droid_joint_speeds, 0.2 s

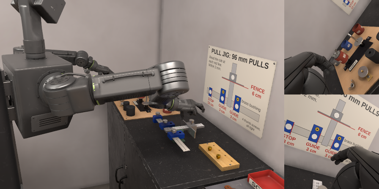R joints 103 32 -128 103 21 -75 141, 645 -174 124, 58 4 -81, 69 -56 47, 81, tips 13 -9 104, 20 87 105, 5 88 105, -9 34 56, -18 33 50. L joints 99 90 -104 118 61 -37 18, 513 380 160, 32 12 -94, -90 36 -26, 53, tips 12 -6 104, 20 -72 105, 5 -72 106, -8 -34 56, -18 -33 50. Torso joints 767. Base. Camera -132 -866 561, 55 77 -33, 81 -58 2

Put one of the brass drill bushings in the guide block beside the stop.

[0.11, 0.24, -0.07, 0.13, -0.17, 0.36, -0.50, 0.00, 0.000, 0.000, 0.000, 0.000, 0.000, 0.000, 0.000, 0.000, 0.000, 0.000, 0.000, 0.000, 0.000, 0.000, 0.000, -0.01, 0.00, -0.01, 0.00, -0.02, 0.01, 0.02, 0.34, 0.000, 0.000, 0.000, 0.000, 0.000, 0.000, 0.000, 0.000, 0.000, 0.000, 0.000, 0.000, 0.000, 0.000, 0.000, 0.005, 0.000, 0.000, 0.00]
